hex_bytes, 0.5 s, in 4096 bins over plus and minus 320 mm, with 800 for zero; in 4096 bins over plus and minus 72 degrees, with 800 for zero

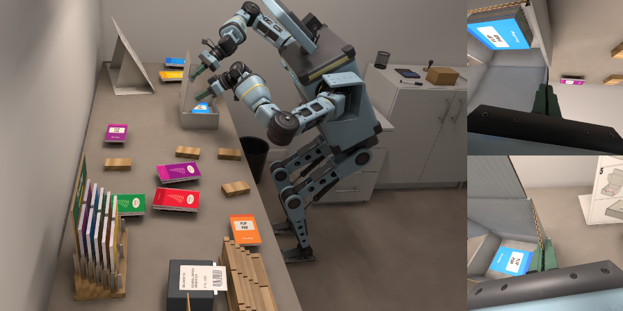R -108 727 1808, -69 63 -36, -49 -4 87, 2. L -68 726 1569, -76 64 12, -19 -4 -98, 2. Base. Camera 882, 6 53 84, 99 -10 0

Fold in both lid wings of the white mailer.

7867538095F69879C6FFB87C7508065F367263CFFF800800800
